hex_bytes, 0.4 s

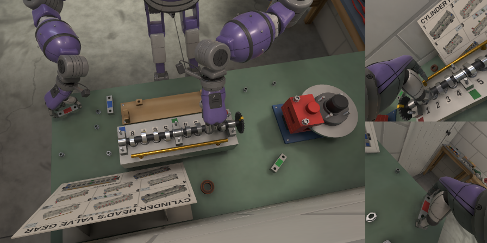R -401 828 360, 0 100 0, -88 0 -47, 46, tips 16 5 125, 15 88 126, 6 44 65, -10 41 57. L 91 693 267, 0 100 -1, -18 1 98, 18, tips 15 -23 124, 15 -70 125, 6 -43 74, -10 -40 66. Base. Camera 868, 2 93 36, 100 -3 0

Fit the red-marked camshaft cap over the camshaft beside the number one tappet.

7FF805716800800800AC080080080080080080080080D7ED800800800800800800800800800CFF800800800800800800800800800800800800800800800
